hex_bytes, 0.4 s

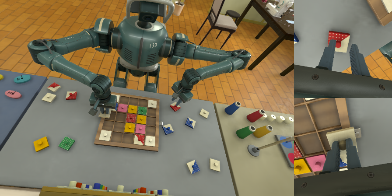R -112 640 345, -1 100 -1, -100 -1 6, 13. L 271 634 440, -2 100 0, -54 -1 84, 28. Base. Camera 704, 13 81 57, 99 -16 0

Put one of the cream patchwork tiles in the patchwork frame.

7D16FF7F880680780EFFD7427BA7FF7FE7FE73CBF3800800800
